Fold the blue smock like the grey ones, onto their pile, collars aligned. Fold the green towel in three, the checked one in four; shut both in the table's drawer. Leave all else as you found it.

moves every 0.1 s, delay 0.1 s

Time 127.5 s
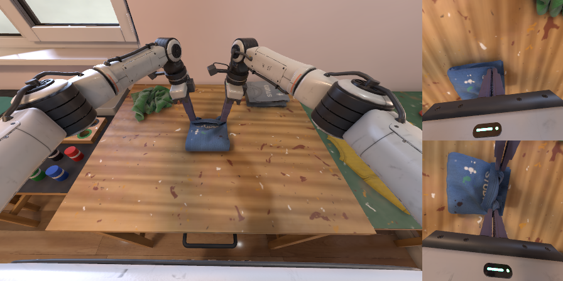C550 R511609369483599500501500600005e557542302 L479609369517598500501499600003e431542303

R500495494 L500494494e492495501
R500491491 L499491491
R500488489 L500488488
R500484485 L500484485499500500500
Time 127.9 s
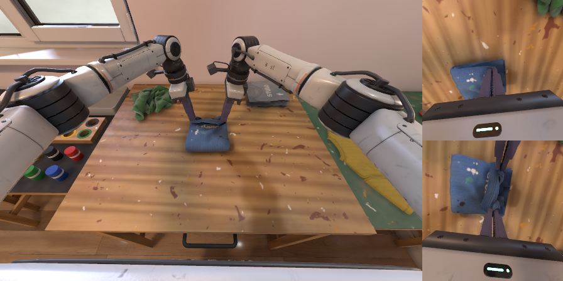C551 R510607366483599501501499600005e562541302 L479606367517599501501499600003e428541303

R500482482 L500482482
R500481481 L500481480
R500482481499500500500 L500481480
R499482481 L500482481
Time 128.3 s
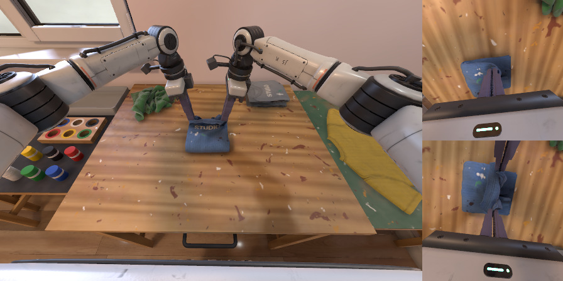C550 R510599359483599501501499600005e570539301 L479599360517599501500499600003e420538302

R499482480 L500482481
R500482480 L500482480e486490496
R500482481 L500482480
R500481481 L500482480
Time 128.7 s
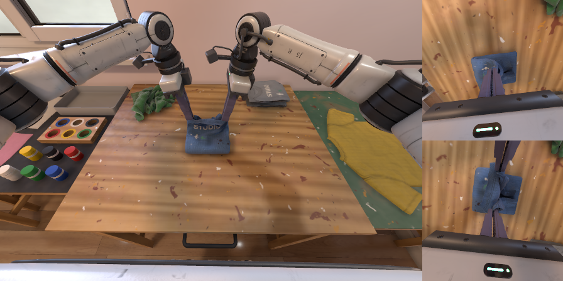C550 R510591351483599501501499600005e577536300 L479591351517599501500499600003e413535300

R499482480 L500482480
R500484479 L500483479
R500485479 L500485479
R500488481 L500488481
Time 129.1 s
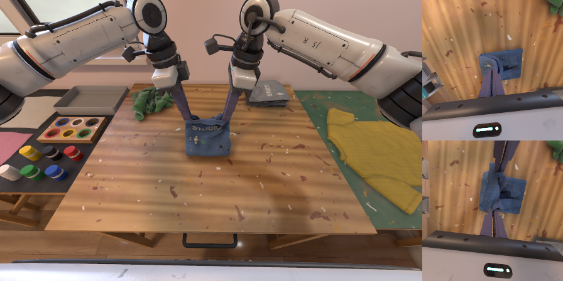C550 R510583342484599501501499600005e581533299 L479583342517599500500500600003e409532298

R500492484 L500491483
R499494488 L500494487
R499496491 L500496491
R500498495
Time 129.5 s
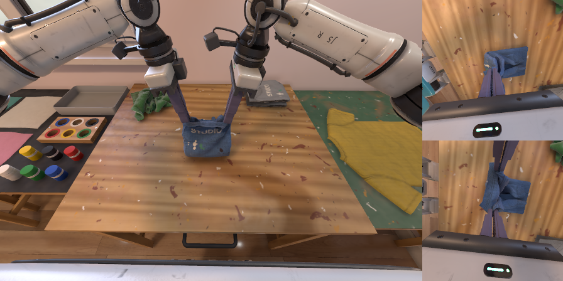C550 R510579335483599501501500600005e584532298 L479578335517599500500500600003e405530297

L500500499
L500500500
hold
hold
hold
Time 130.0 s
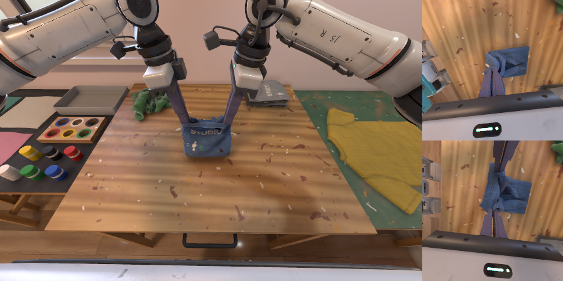C550 R510578333483599500501500600005e585532298 L479578334517599500501500600003e405530296

R500502503 L500502502
R500504505 L500505505
R500508508 L500508508
R500510510 L500510510
R500513513 L500513513
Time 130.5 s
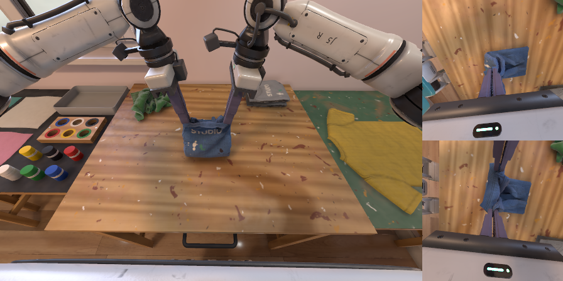C550 R510581336484599500501500600005e584533298 L479580336517599500500500600003e406531297

R500515515 L500515515
R501516517 L500516517
R501516517 L500516517
R500516517 L500516516
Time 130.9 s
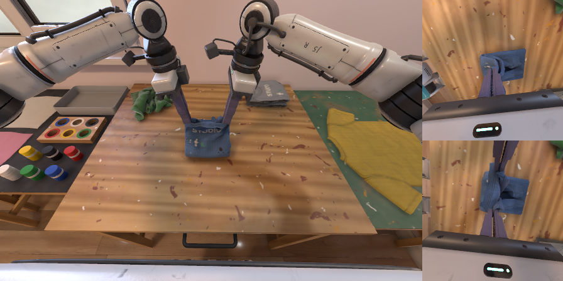C551 R510586342484599500501500600005e581535299 L479586342517599499501500600003e409534298

R500516516 L500517517e508504503
R500517516 L500517517e507503502
R500517516 L500516516
R501517516 L500517516
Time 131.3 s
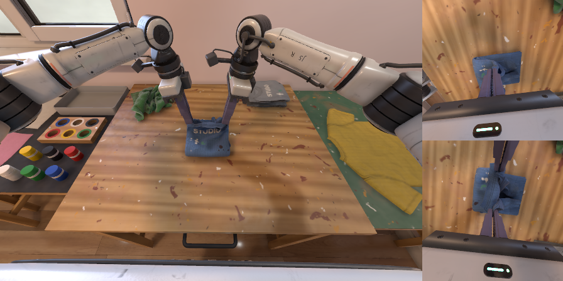C550 R510594349483599500501500600005e577538300 L479594349517599499501500600003e412536299

R500516516 L500517516
R500517515 L500517516
R500517514 L500516515
R500515512 L500514513
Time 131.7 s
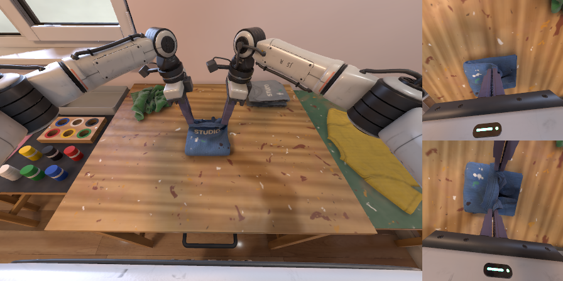C551 R510602357483599500501500600005e571541301 L479602357517599499501500600003e419540301

R500512510 L500512511
R500508508 L500509508
R500506506 L500506505
L500503503
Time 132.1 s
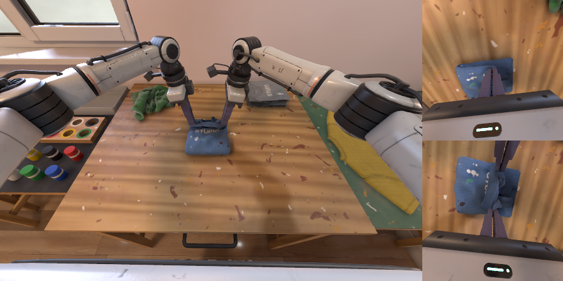C551 R510606360483599500501500600005e568542301 L479606361517599500501500600003e422541302

hold
R500500500
hold
hold
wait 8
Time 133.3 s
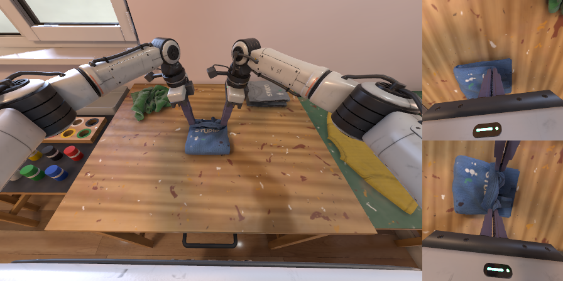C550 R510607361483599500501500600005e568543301 L479607362517599500501500600003e422542302

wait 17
R500500501501500500503 L500500501501500500510
R500500502502500500511 L500499502502500500512
R501499504503500500500 L500499503503500500500
R501499505503500501522 L500499505504500500523
R500499505504500501500 L500499505504500500500
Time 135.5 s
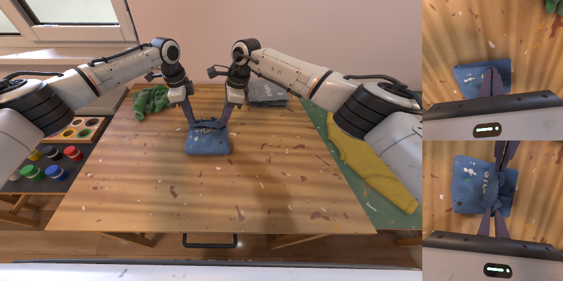C550 R510607362483599503501497600016e569543301 L479607363517598503501497600003e421542302

R500498505504500500511 L500498505504500500512
R501495505504500500500 L499495505504500500500
R502491505504500500506 L498491504503500500506
R506483503 L495483503502500500500
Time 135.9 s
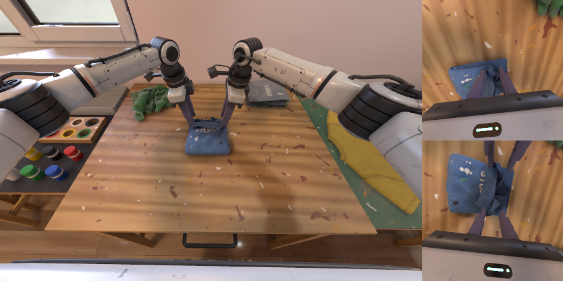C551 R511606364483598508501492600038e571542301 L479606365517598509501491600037e420541301

R509476501 L491476501
R513477496499500500500 L485477496499500500500
R517483490497500500500 L481483490497500500500e482489494
R521487486496500500500 L478487486497500500500
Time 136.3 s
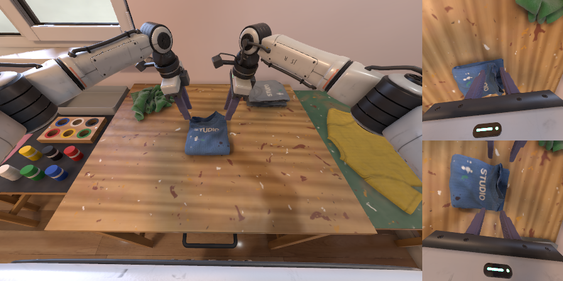C550 R515597364483598510501490599044e575538301 L475597365517598510501490599043e416538301

R523488485496500500500 L476488484497500500500
R523489484497500500500 L475489484496500500500
R522489484497500500500 L475489484496500500500
R521490485496500500500 L477490485496500500500
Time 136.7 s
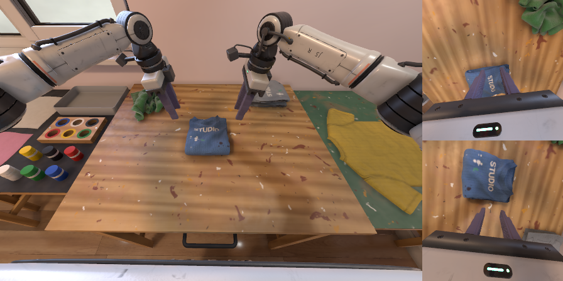C550 R524592358483598506501494600044e585537298 L465592358517598506500494600043e406535297

R519491487496500500500 L479491486497500500500
R515493489 L483493489497500500500
R511494492498500500500 L487495493
R506497496 L494497496
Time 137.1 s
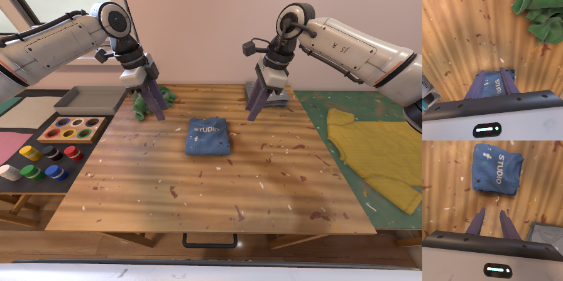C550 R532588352483598501501499600044e592536295 L456588353517598501500499600043e399534293

hold
hold
hold
R500500500
L499500500
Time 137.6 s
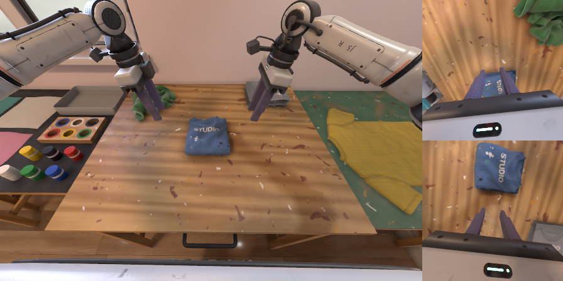C551 R534587351483598500501500600044e593535294 L454587352517598501500499600043e397534292

R500500500500502500500 L498500499
R499500499500504500503 L496499498500501501500
R498500498499507499500 L494498497500502501500
R498500498499510499500 L493497496500503501503
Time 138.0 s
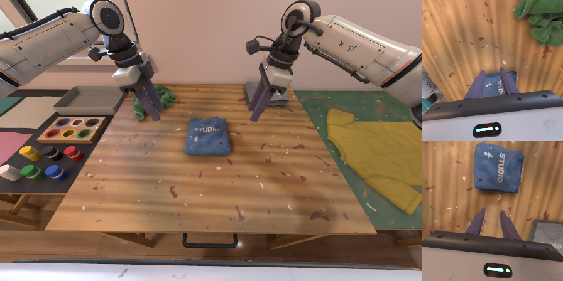C551 R534587351483598501505500600044e593535294 L453587351517599500501499600043e397534292

R498500498499513499500 L490496495500503502500
R498500497499515498500 L488495493500504502500
R497500497499516498500 L488495493500504502500
R496500497498517498503 L487496493500504502500
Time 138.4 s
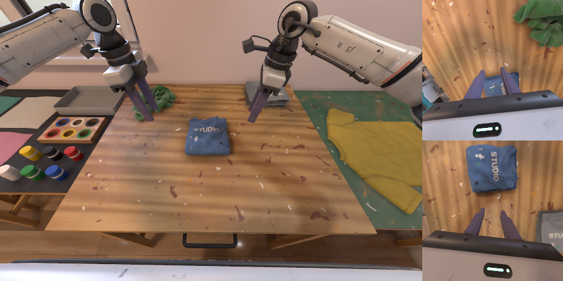C550 R533587350485599502526502597047e593535294 L448585348514599500507499600046e394533290

R496500497498518498500 L486496493500505502500
R497500497498518498500 L487495492500505502500
R497500496499517498500 L487495492500504502500e492495494
R497500496499517498504 L487495492500504503500e491494492
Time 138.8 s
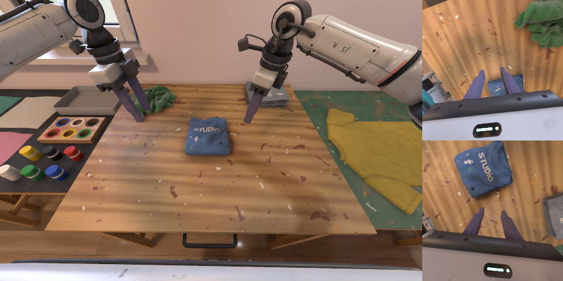C551 R531587349489599503551503586050e592534295 L443583345511599499514499599046e391532288

R497500497498518498500 L486496492500505503500
R497500497498518498500 L487495493500505502503
R496499497499517498500 L487495493500504502500
R496500496499517498503 L487495492500504502500
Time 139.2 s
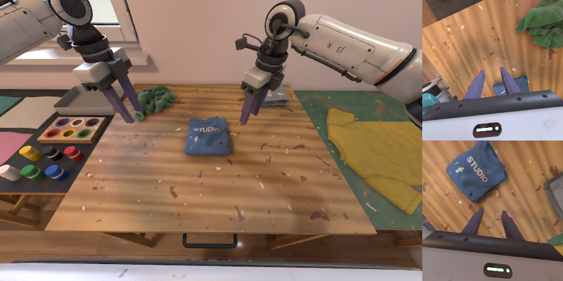C551 R529587347493600503574503567054e590533296 L436580341507600499521499598049e387530284

R497500497498517499500 L486495493500504502500
R497500497498517499500 L486495493500505502500
R497500497498518498500 L487495493500505503500
R497500496499518498503 L487495493501504503500
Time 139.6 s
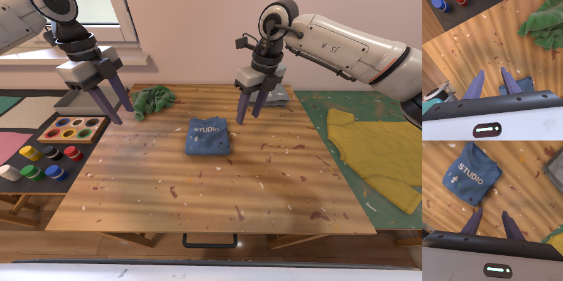C551 R528587345496600502588503548057e588533297 L431579339504600499527500596049e384530282

R496500497499517498500 L487495492500504502500
R496500497498517498500 L487495492500504502500
R495501496499518498500 L488496492500505502500
R493502496500517498500 L489497491500505501500
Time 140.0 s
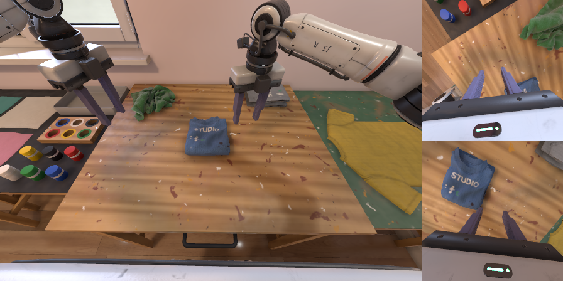C551 R527587344499600501597501523060e586532298 L425576335501600500533500594049e381529278

R491502496501517497500 L491497490500506500500
R489502496502517497500 L492497490500506500500
R488502496503517497500 L493497490500506500500
R489502496503517497500 L493498490500505500500
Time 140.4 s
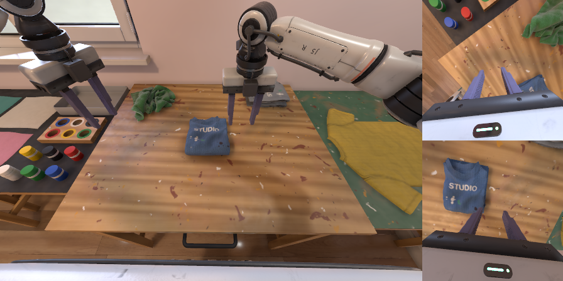C551 R522588342504600502600496497060e582532299 L421575331500600500542500591049e378529274

R488503495502517497500 L493498490500505500500
R488503495502518497500 L493498490499506500500
R489503496502518497500 L493497490499506500500
R489502496502517497500 L494497489500506500500
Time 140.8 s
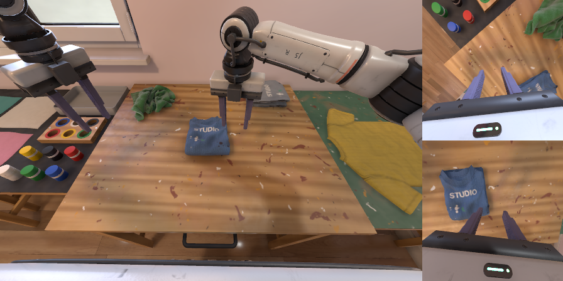C551 R517590340510599504594492467060e575532301 L418574326500600499550500587049e374529270

R488502496502517497500 L494498489500506500500
R488503496503517497500e485491502 L493498490500505500500
R489503496503517497500e485488502 L492498490500505500500e494497489
R489502496502517497500e485493501 L493497490500506500500
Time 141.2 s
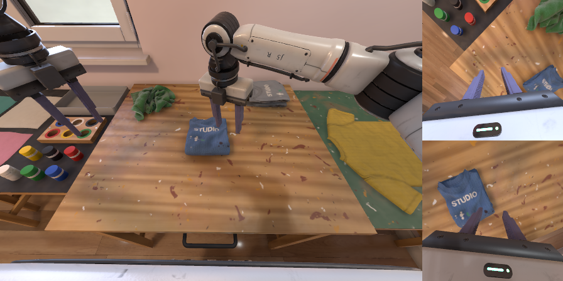C551 R512590338515599505584490446060e570530302 L415573322500600500556500583049e372529266

R488502495502517498500 L493498489500506500500
R488504496502517497500 L493498490499506500500
R488504496502517497500e482495500 L493498490499506500500
R488503496502517497500e481489499 L493498490500506500500
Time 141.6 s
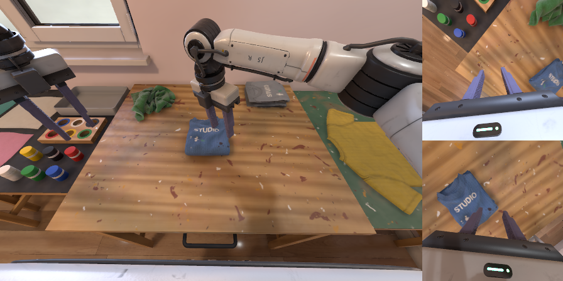C551 R506592336521598503564488424060e560528302 L412572317500600499565500576049e369529260

R489502495503517497500 L493498489500505500500
R488502495503517497500 L493497490500505500500
R489505496505516497500 L495498493500504500500
R490508496507515496500 L497499495500503500500
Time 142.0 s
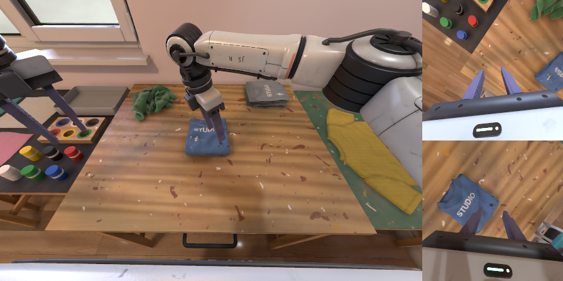C550 R502593335526597501544489411060e554526302 L409571313500600500570500572049e367529257

R490509496509514496500
R490510496511513495500
R490511496512512495500
R490511496511512495500
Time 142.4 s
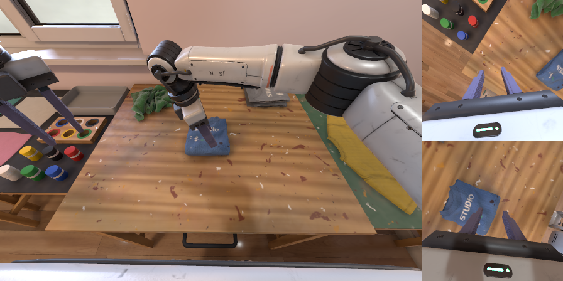C551 R497598332535593511522503402060e545527301 L409571312500600500571500570049e367529256

R490511496511512495500
R491510497510511495500
R493508497509510496500
R494507497507508497500
